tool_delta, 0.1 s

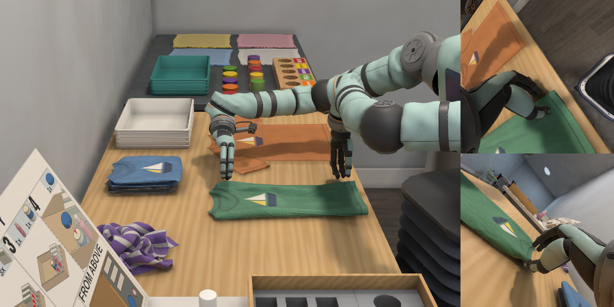R -6 618 1311, 0 87 -50, 0 -50 -87, 30, tips 13 18 104, 18 61 105, 3 61 105. L 270 619 1322, 10 88 -46, 18 -47 -86, 30, tips 13 -18 104, 18 -60 105, 3 -61 105. Base. Camera 662, 0 40 92, 100 0 0

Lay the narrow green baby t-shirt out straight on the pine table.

R503501481506499502504t500499500i500502500m500502500 L496510486506501499504t500502500i500498500m500499500 B500500500
